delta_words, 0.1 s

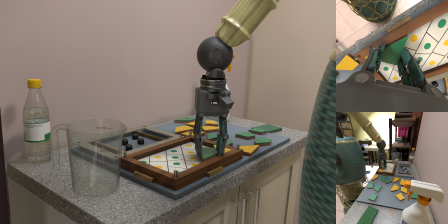R 114 278 830, 0 100 -1, -100 0 -5, 43. Camera 339, 1 23 97, 100 -3 0

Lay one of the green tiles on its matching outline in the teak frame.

R right 3 near 1 ccw 1 close 10
